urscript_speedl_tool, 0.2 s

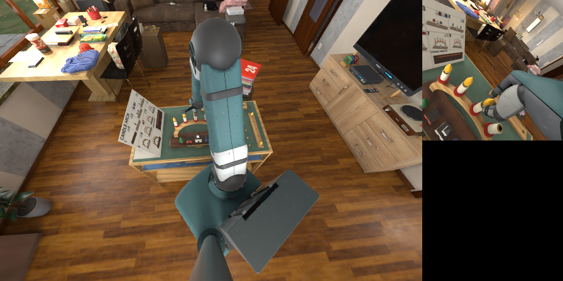R -98 661 573, 0 100 0, -31 0 95, 7, tips 15 31 124, 16 61 125, 7 44 70. Base. Camera 1709, 0 87 50, 100 0 0

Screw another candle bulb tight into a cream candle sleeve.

speedl(in_tool([0.000, 0.000, 0.000, 0.00, 0.00, 0.00]), a=5)
rq_move(226)
set_thumb([-0.020, -0.002, 0.002])
set_index([0.012, 0.003, 0.001])
set_middle([0.000, 0.000, 0.000])
set_base([0.000, 0.000, 0.00])
